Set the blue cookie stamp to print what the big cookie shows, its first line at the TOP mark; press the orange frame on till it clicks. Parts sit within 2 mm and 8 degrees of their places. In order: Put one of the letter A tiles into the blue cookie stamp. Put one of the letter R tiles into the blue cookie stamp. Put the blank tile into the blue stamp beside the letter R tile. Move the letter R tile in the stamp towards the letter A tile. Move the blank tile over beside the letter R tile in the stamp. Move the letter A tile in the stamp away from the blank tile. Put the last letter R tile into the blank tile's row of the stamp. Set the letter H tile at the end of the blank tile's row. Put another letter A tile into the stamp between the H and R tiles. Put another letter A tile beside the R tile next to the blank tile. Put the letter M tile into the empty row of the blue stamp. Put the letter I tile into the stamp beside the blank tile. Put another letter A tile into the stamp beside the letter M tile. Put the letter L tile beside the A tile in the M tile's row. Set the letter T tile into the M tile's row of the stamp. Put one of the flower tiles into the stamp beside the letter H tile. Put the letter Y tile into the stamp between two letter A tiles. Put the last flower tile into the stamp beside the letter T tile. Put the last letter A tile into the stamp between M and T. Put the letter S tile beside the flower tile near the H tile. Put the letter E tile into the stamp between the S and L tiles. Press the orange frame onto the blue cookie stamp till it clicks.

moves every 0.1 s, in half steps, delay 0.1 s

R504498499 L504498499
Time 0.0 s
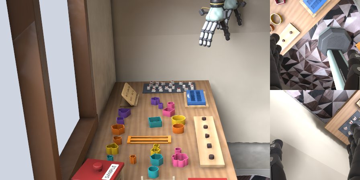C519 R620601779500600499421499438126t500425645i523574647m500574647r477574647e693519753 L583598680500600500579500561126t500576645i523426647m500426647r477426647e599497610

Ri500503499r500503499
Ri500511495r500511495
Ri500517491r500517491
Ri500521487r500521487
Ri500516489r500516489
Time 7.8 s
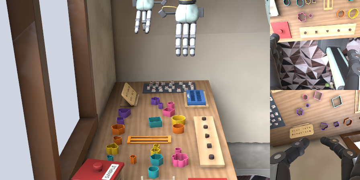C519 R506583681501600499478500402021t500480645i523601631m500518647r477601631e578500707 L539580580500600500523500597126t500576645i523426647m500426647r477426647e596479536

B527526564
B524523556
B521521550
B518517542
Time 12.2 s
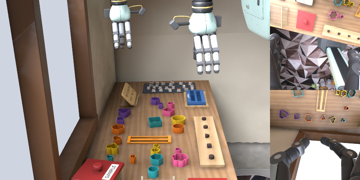C519 R481583617501600500509500400021t500480645i523601631m500518647r477601631e542501664 L543580530500600500492500600126t500576645i523426647m500426647r477426647e611479506

R508534533500490496500
R511544541499486493500e482526536
R516552548497484492500e477534542
R520560553497482492500e477536549
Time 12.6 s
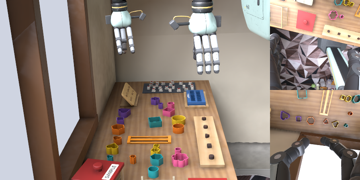C519 R482589622504600500515499401021t500480645i523601631m500518647r477601631e539504670 L543580530500600500492500600126t500576645i523426647m500426647r477426647e610479506

R527566558496480489500e479538554
R531570563496478489500e481544564
R537576568494474490500e484548572
R545578570493472492500e488554581
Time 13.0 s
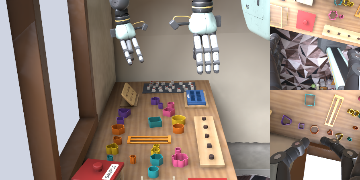C519 R487605635512599498531495405021t500480645i523601631m500518647r477601631e534512684 L543580530500600500492500600126t500576645i523426647m500426647r477426647e611479506

R552578571491472491500e493558584
R557578574490470493500e500560588
R561574574489468495500e509562592
R569570573488468496500e518564592
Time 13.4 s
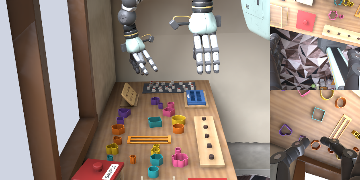C519 R498623650519598495550486415021t500480645i523601631m500518647r477601631e533523703 L543580531500600500492500600126t500576645i523426647m500426647r477426647e611479506

R573566573487468498500e527558597
R576560572488468501500e535556594
R577554573487470503500e546556595
R577546570488470505500e555552591
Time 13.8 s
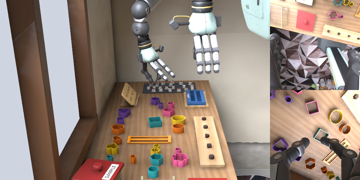C519 R513638666521597492569479431021t500480645i523601631m500518647r477601631e540536725 L543580531500600500492500600126t500576645i523426647m500426647r477426647e611479506

R577538568492470507500e564546586
R577532568494472508500e568540579
R575524565494474508500e576534576
R571516563495474511500e577522568
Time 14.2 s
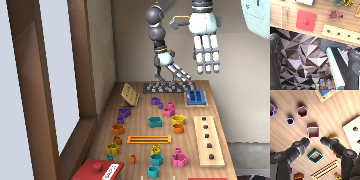C519 R530647681518598489584479450021t500480645i523601631m500518647r477601631e554547745 L543580531500600500492500600126t500576645i523426647m500426647r477426647e611480506

R570512560498474513500e578514562
R567506558501476512500e576506554
R562500554504476511500e571504545
R558494549504478511500e567496536
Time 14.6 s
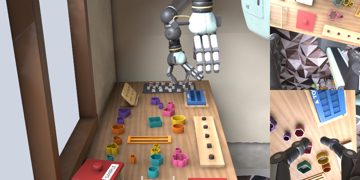C519 R545650694512599490594486468021t500480645i523601631m500518647r477601631e572550759 L543580531500600500492500600126t500576645i523426647m500426647r477426647e610479506

R552492544504480509500e563490534
R545490540504482509500e560490528
R541490534505484507500
R537490530505488507500
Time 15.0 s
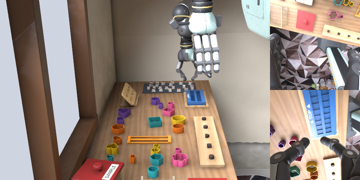C519 R556649705505600495598494482021t500480645i523601631m500518647r477601631e587548767 L543580531500600500492500600126t500576645i523426647m500426647r477426647e610479506

R530490524506490505500
R522490518504490504500
R516492513503492504500
R512496508
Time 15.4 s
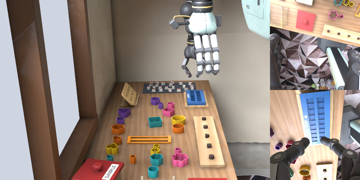C519 R562647711501600499600499491021t500480645i523601631m500518647r477601631e595545770 L543580531500600500492500600126t500576645i523426647m500426647r477426647e610479506

R505498503
hold
hold
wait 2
R502498496
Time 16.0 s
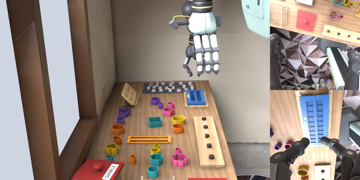C519 R563646712500600500600500493021t500480645i523601631m500518647r477601631e597545770 L543580531500600500492500600126t500576645i523426647m500426647r477426647e610479506

R500498496
hold
hold
hold
R492504521502492501500
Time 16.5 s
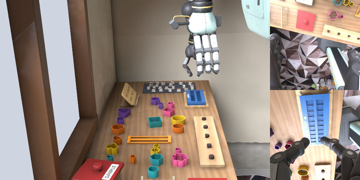C519 R563646711500600500600500493021t500480645i523601631m500518647r477601631e596545770 L543580531500600500492500600126t500576645i523426647m500426647r477426647e610479506

R479510546501486498500
R465516570501478498500
R456520587501472498500
R451522596501468498500
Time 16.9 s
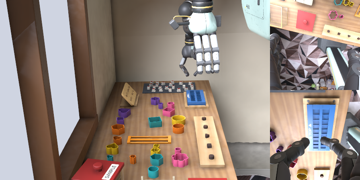C519 R558648720501600500600499503021t500480645i523601631m500518647r477601631e599544771 L543580531500600500492500600126t500576645i523426647m500426647r477426647e610479506

R450520598501468498500
R449520597501468498500
R451522596501468498500
R451522596501468498500
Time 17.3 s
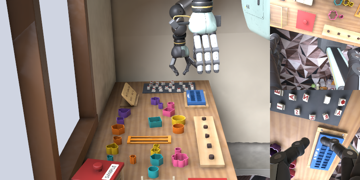C519 R547653742503600501596497526021t500480645i523601631m500518647r477601631e601543771 L543580531500600500492500600126t500576645i523426647m500426647r477426647e610479506

R449520595503468499500
R449520595503468499500
R452520595503470499500
R458520582503472499500
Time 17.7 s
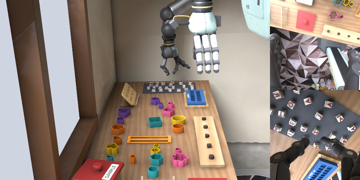C519 R536659763504600502587496549021t500480645i523601631m500518647r477601631e595546769 L543580531500600500492500600126t500576645i523426647m500426647r477426647e610479506

R467518566503478499500
R477516545503486499500
R487512525502492501500
R497506510502496501500
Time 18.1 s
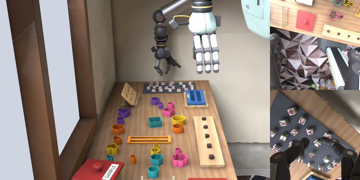C519 R528663778505600503578494562021t500480645i523601631m500518647r477601631e586551766 L543580531500600500492500600126t500576645i523426647m500426647r477426647e610479506

R502500501502498501500
R503498499
hold
R502500496
